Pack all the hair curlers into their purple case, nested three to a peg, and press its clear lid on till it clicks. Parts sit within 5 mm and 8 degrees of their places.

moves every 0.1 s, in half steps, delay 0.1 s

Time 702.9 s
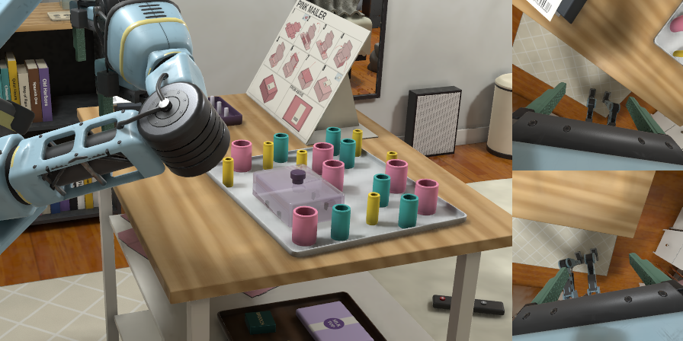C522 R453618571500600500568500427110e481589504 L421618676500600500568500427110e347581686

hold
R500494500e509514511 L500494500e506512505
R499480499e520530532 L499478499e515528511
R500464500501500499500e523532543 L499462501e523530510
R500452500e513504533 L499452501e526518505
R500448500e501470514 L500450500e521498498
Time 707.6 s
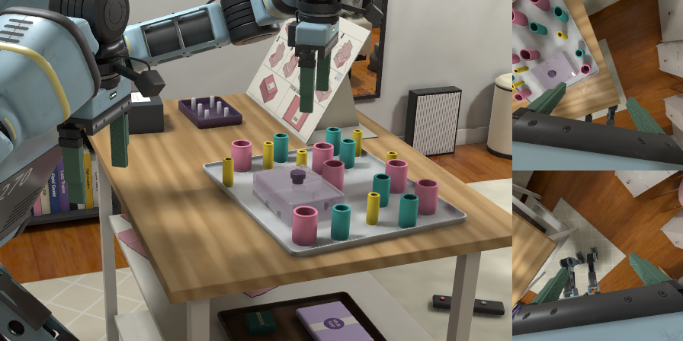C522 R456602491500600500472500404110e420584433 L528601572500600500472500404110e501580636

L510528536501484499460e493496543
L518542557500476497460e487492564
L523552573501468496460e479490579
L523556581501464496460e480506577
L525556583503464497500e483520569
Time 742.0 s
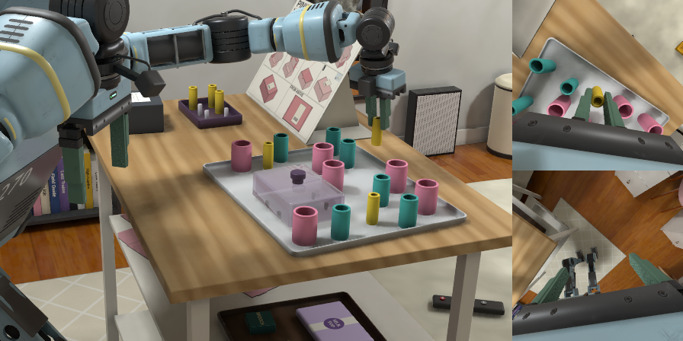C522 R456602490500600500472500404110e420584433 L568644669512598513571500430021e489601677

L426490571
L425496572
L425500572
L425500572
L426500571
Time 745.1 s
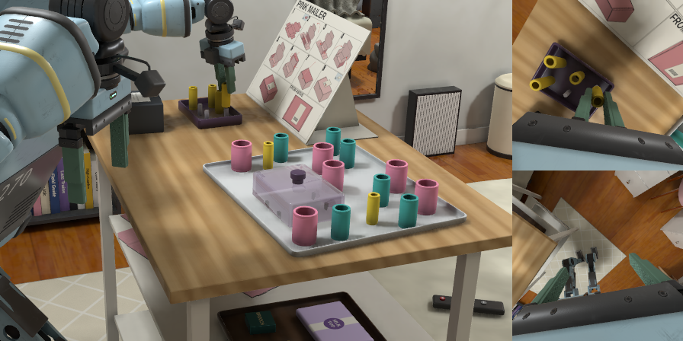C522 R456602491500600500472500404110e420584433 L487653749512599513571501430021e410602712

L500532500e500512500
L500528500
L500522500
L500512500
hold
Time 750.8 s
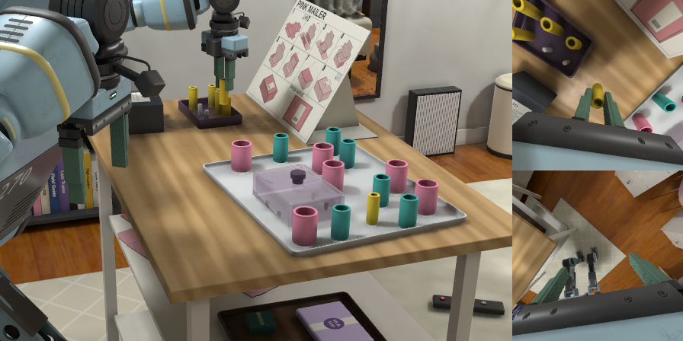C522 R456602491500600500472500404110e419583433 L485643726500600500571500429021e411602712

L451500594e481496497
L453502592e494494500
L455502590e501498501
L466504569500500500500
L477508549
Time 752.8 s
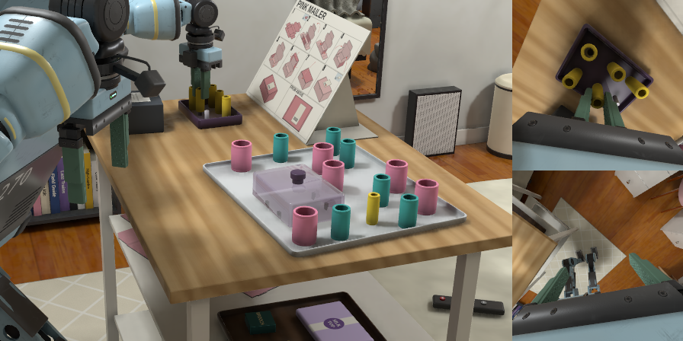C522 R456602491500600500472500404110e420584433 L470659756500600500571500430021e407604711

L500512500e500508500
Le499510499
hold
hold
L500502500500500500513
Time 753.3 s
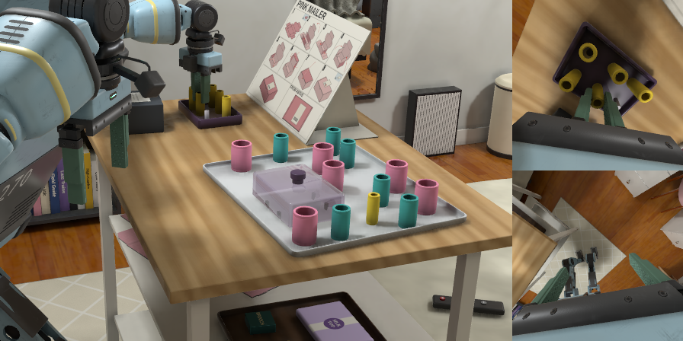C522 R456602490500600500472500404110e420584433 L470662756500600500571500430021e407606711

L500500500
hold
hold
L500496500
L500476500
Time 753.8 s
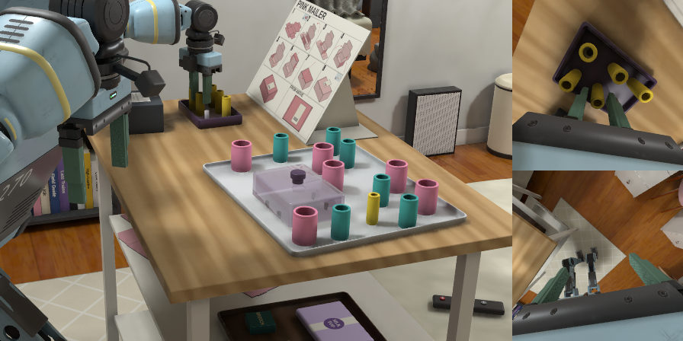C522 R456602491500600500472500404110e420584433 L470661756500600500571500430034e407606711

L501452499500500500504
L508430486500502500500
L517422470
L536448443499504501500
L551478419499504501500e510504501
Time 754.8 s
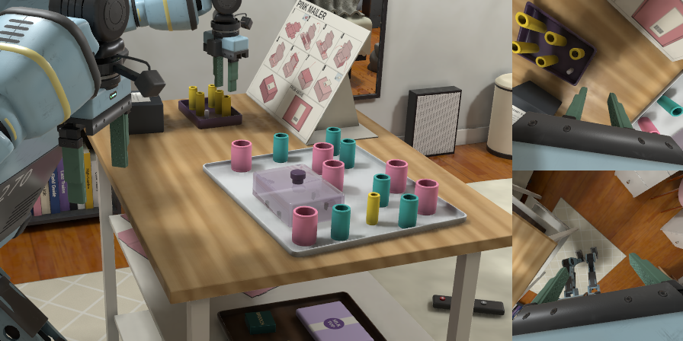C522 R456602491500600500472500404110e420584433 L488644725500600501567501425038e412602712

L559500407497504500500e550504502
L559500407499504501500e558502502
L557502409500504500500
L559500407499506499500
L557502406500506500500
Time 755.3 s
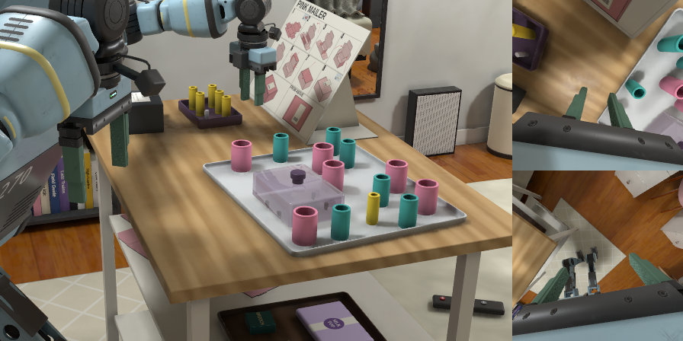C522 R456602491500600500472500404110e419583433 L504645699500600500563501423038e427602712

L559498407499504499500
L557500409499504499500
L557500406500506500500
L557500406500506500500
L557500409499504499500
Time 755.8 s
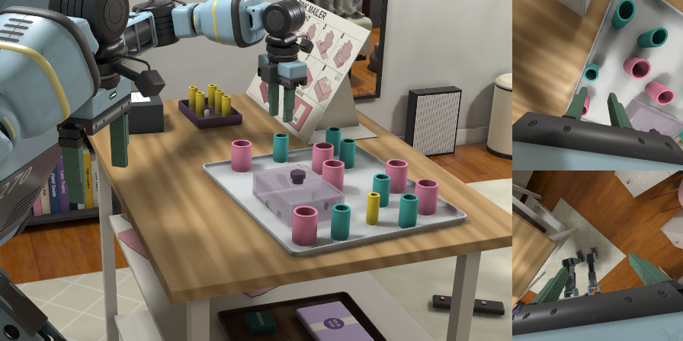C522 R456602491500600500472500404110e419583433 L520645673499600501559501419038e449600708

L559500407499504499500
L557500406500506500500
L557500406500506500500
L557500409499504499500
L556500407499504499500e572494436
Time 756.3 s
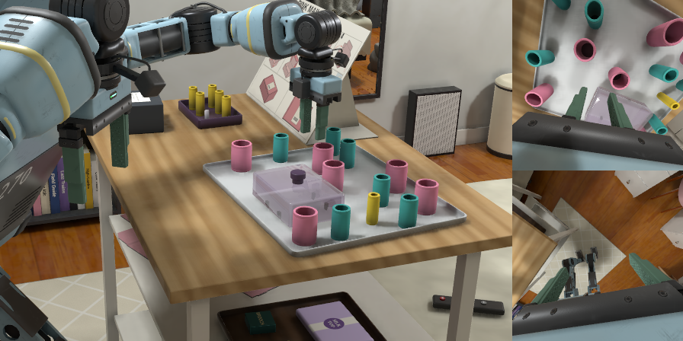C522 R456602490500600500472500404110e419583433 L535645647499600500556501417038e473601695

L556500407500506500500e572490428
L556498407500506500500
L556498407500504500500
L556502407499504499500
L554514409499506499500
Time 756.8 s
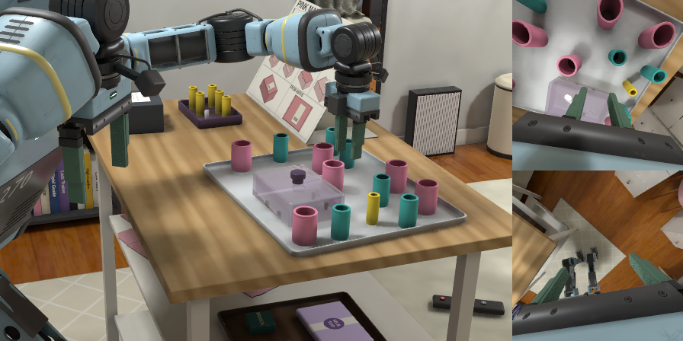C522 R456602491500600500472500404110e420584433 L551645621499600500552501415038e492599674

L552524417
L534536442501502499500
L519540471501502499500
L508526491
hold
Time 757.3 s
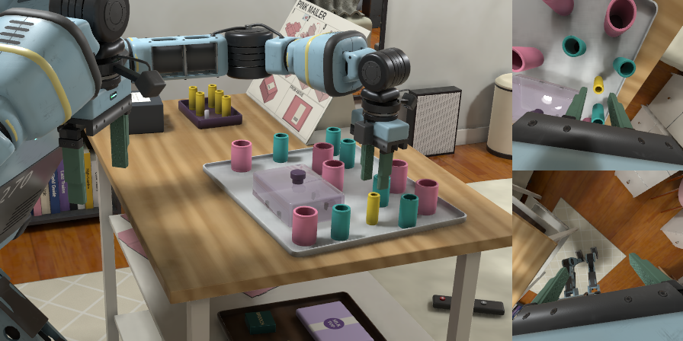C522 R456602490500600500472500404110e420584433 L560652605499600500549501413038e501602654

hold
hold
hold
L501522501
L501544501499500499493
L501548501
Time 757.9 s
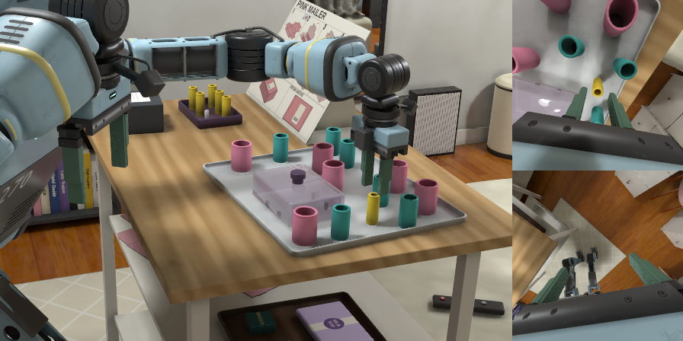C522 R455602490500600500472500404110e420584433 L560656605500600500549500413038e501603654

L500536500
L500520500
hold
L500500500
L500500500500500500488
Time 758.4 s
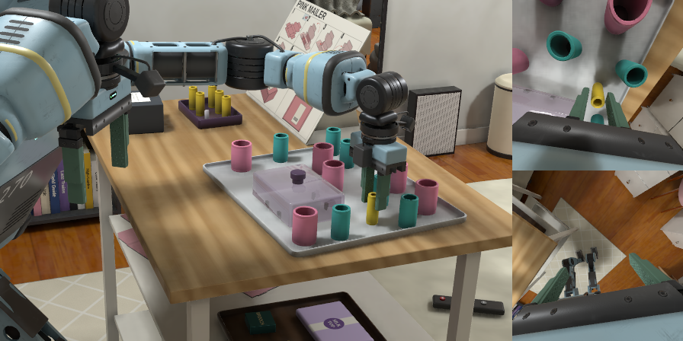C522 R456602490500600500472500404110e420584433 L560663605500600500549500413031e501607655

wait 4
L500500500500500500497
hold
hold
L499476501
L496452507
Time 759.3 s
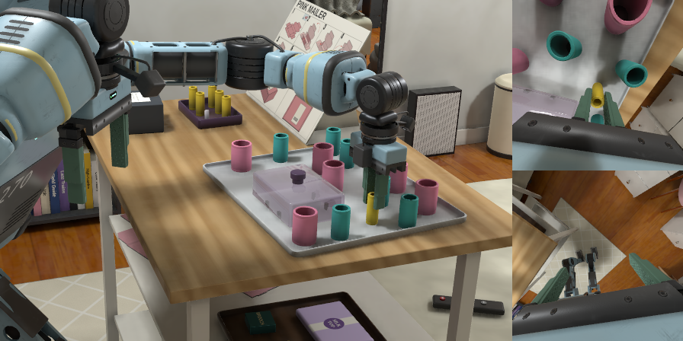C522 R456602491500600500472500404110e420584433 L560662605500600500549500413021e501607655

L485432525
L472426542e482466546
L460436564e470468568
L451456577
L445478586
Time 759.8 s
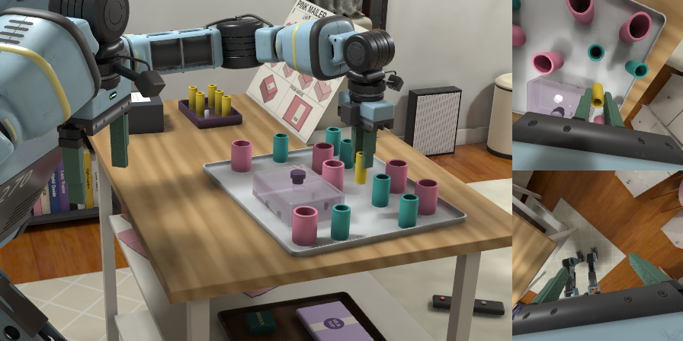C522 R456602490500600500472500404110e420584433 L553645617500600500549500413021e497600665

L446486589
L444496590
L446498589
L444500587
L443502589
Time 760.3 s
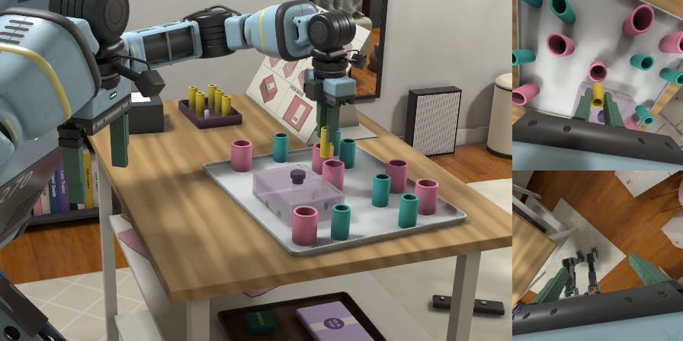C522 R456602491500600500472500404110e420584433 L538642641500600499549499413021e481601687

L444500590
L444500590
L444500587501500501500
L444500587
L444500590
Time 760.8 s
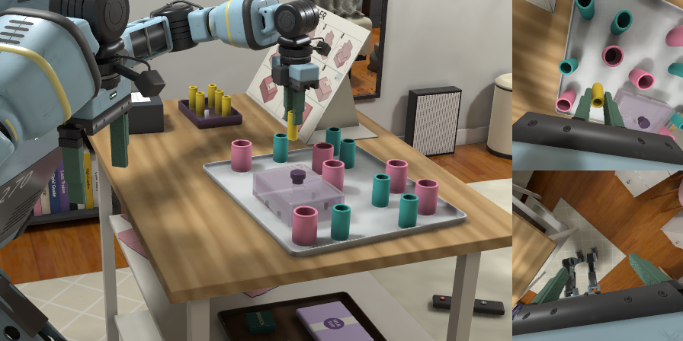C522 R456602491500600500472500404110e420584433 L523642666500600500549500413021e460602703

L446500589
L446500589
L444500587e423506519
L444498587e424512514
L443500589
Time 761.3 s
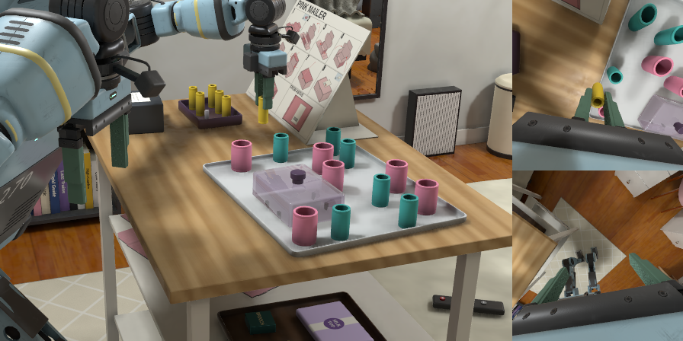C522 R456602490500600500472500404110e420584433 L508642691500600499549500413021e437602711

L443500589
L443500589501498501500
L444500590
L444500587
L444500587
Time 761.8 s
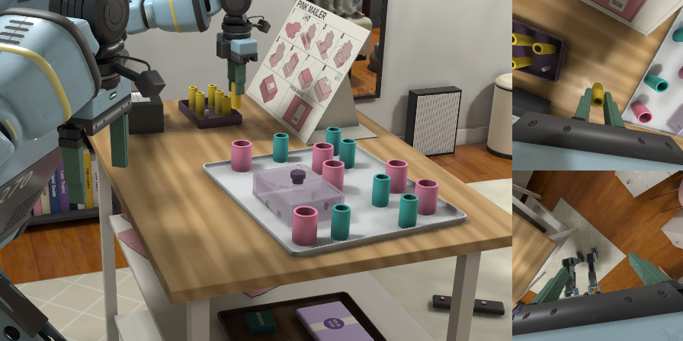C522 R456602491500600500472500404110e420584433 L492642716500600500550500413021e418602712

L443500589
L444500587500500500500
L448502583
L459504565
L473506544
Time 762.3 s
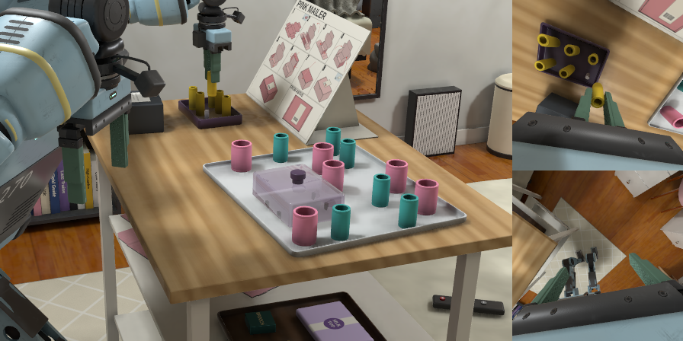C522 R456602491500600500472500404110e420584433 L477642739500600499550499413021e407601711

L485504522
hold
hold
hold
hold
L501514501
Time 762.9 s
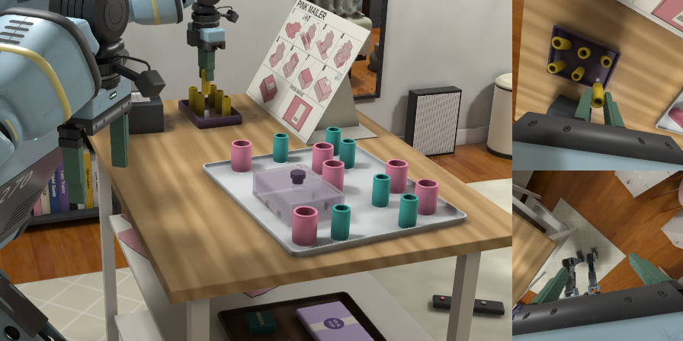C522 R456602490500600500472500404110e420584433 L475643743500600500550500413021e406601711

L501528501
L500540500
L500544500
L500540500
L500532500
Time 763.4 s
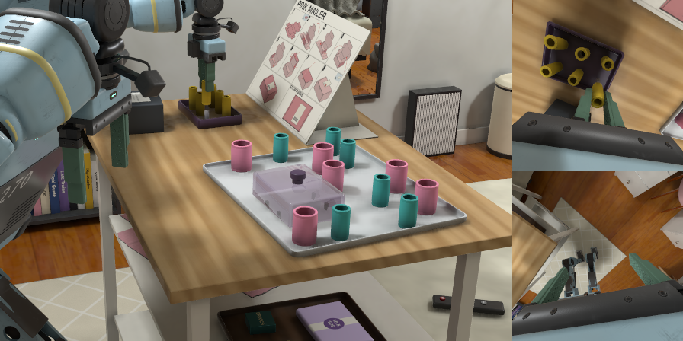C522 R456602491500600500472500404110e420584433 L475651743500600500550500413021e405602711

L500532500
L500534500
L501528501
L501522501e504510501
L500512500
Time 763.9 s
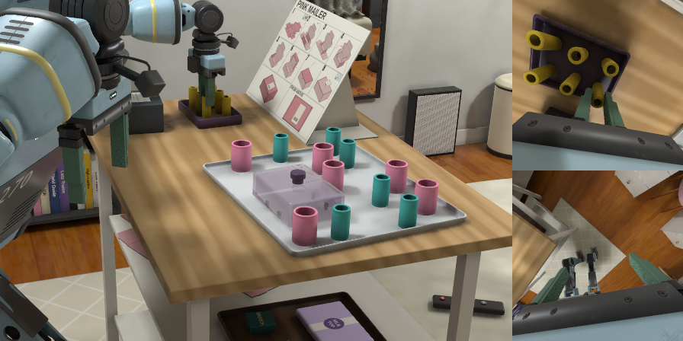C522 R456602491500600500472500404110e420584433 L475660743500600500550500413021e405603711

hold
hold
hold
L500500500500500500513
L500496500
L500476500
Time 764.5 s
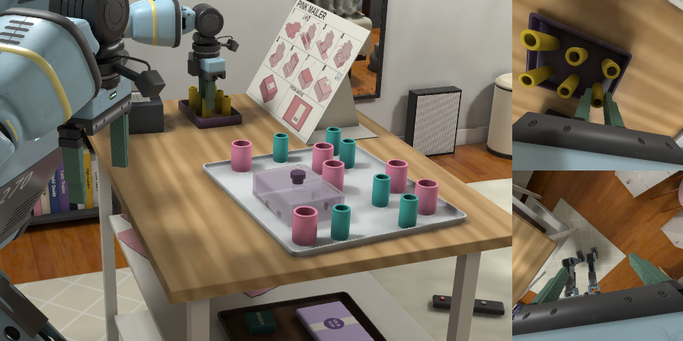C522 R456602490500600500472500404110e420584433 L475661743500600500550500413024e405604711

L501454496500500500515
L509436484500502500500
L523434469500504500500
L543456444501506499500e519500503
L559484424500508497500
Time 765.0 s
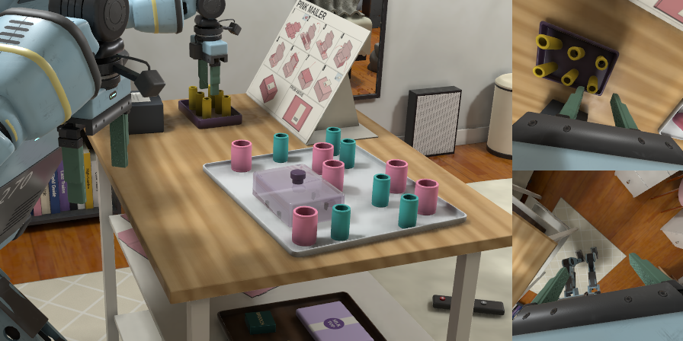C522 R455602491500600500472500404110e420584433 L477649740501600500549500413049e406601711

L566498414500510497500
L566502414501510496500
L566500414501510496500
L566500414500508497500e551506504
L566500414500508497500
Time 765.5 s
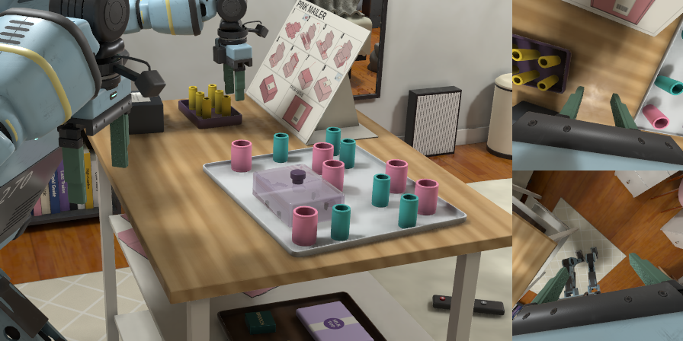C522 R456602491500600500472500404110e420584433 L494647717504600501541499409049e416601712

L566500414500510497500
L565500415500510497500
L566500414501510496500
L566500414501510496500
L564500412500508497500
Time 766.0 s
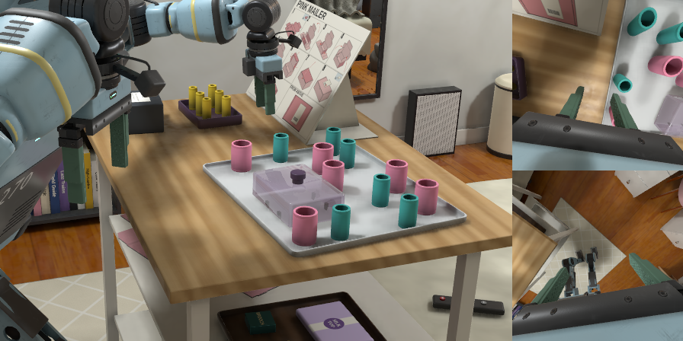C522 R456602491500600500472500404110e420585433 L512647693506600501532499405049e435602711

L564500412500508497500
L566500414500510497500
L565500415501510496500e584500468
L566498414501510496500e581496463
L564498412501510496500e578496457
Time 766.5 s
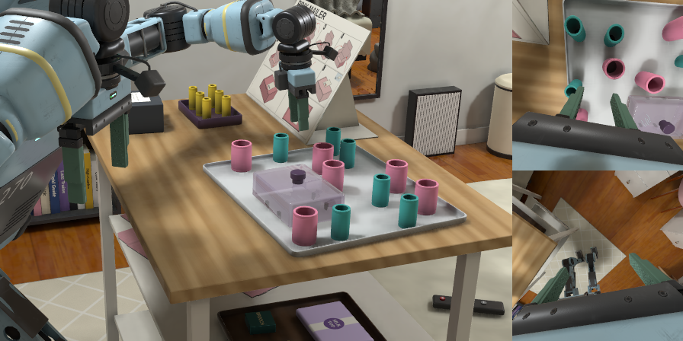C522 R456602491500600500472500404110e420584433 L530647669509600501524499403049e458602704

L564500412500508497500e580498449
L564500412500508497500
L566500414501510496500
L565500415501510496500
L564500412498510496500
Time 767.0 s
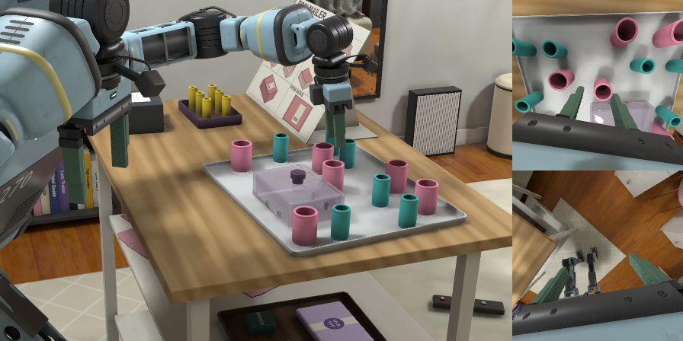C522 R456602491500600500472500404110e420584433 L548647645512599501515500401049e479602689

L564500412498508496500
L563500414501508496500e558492417
L564500412501510496500e552490412
L564498412501510496500e548492403
L563502414501510496500e544494396
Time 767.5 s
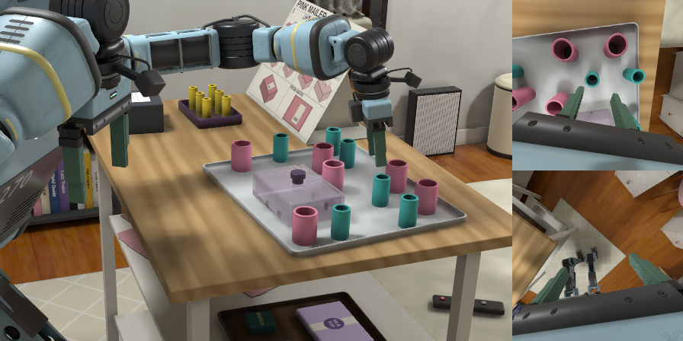C522 R456602491500600500472500404110e420584433 L566647620515599500506499400049e496601666

L559506421500508497500
L539518449500504497500
L518532478
L506524497
hold
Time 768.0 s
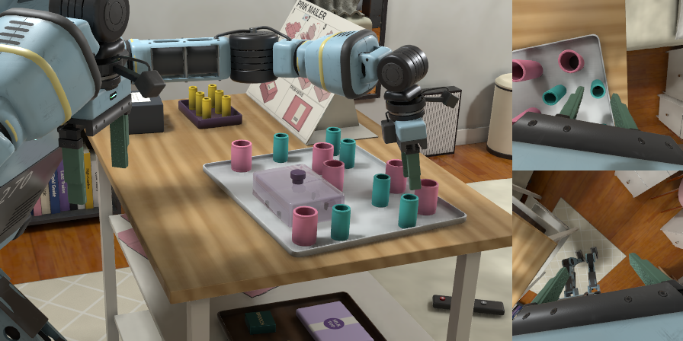C522 R456602490500600500472500404110e420584433 L578651603517599500501500400049e503602645

hold
hold
hold
L500524497
L498546496500502500493
L500548497
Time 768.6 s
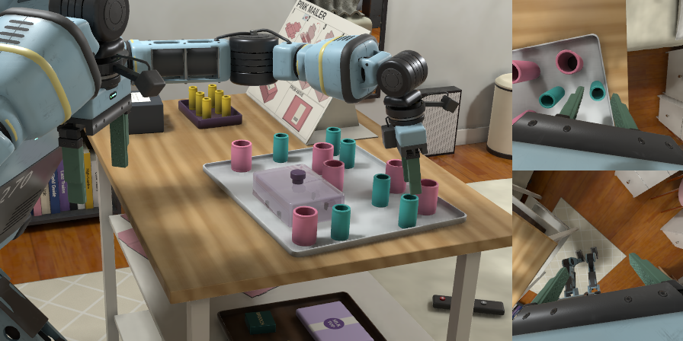C522 R455602491500600500472500404110e420584433 L578654603517598500501500400049e503603645

L500536500500500500500
L500522500
hold
hold
L500498500500500500488
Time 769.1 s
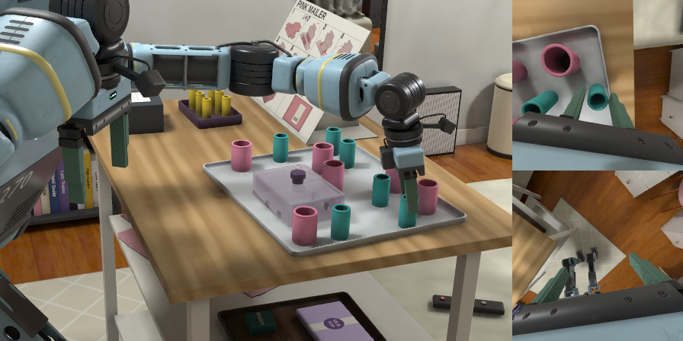C522 R456602491500600500472500404110e420584433 L578662603517598500500500400042e503608645

hold
hold
hold
L499476501
L496452507
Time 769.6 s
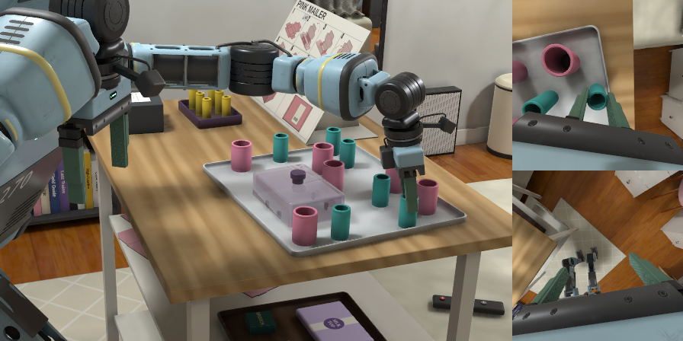C522 R456602491500600500472500404110e420584433 L578662603517599500500500400032e503608645

L485430522e494464530
L475422539500498500500e486462550
L466430561500492500500e476472570
L456452577500484500500e472482580
L450472587500482500500e461492589
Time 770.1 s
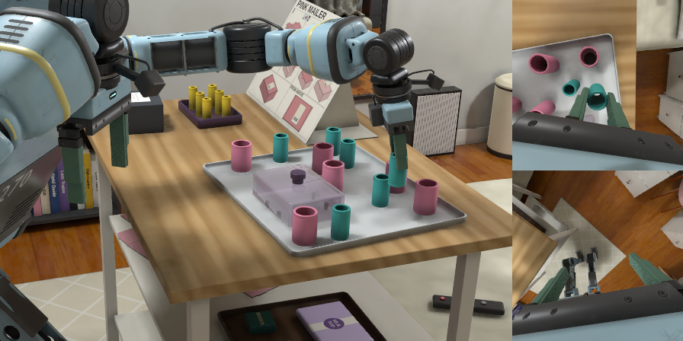C522 R456602491500600500472500404110e420584433 L571643614518598501504500400032e500600655

L446484589499482501500e455498590
L446492589499480501500e451502583
L446502591501480501500e449506576
L448496591500482500500e443498573
L444504593500482503500
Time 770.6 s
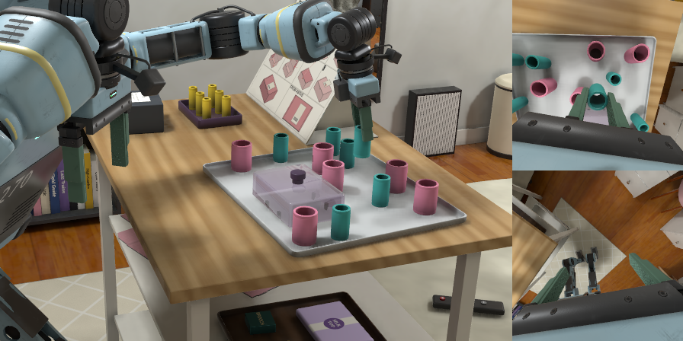C522 R456602491500600500472500404110e420584433 L557640638517598504523500403032e488599679

L444500593501482501500
L446498591500480500500
L446500589500480500500
L444500590500482500500
L446502591500482500500
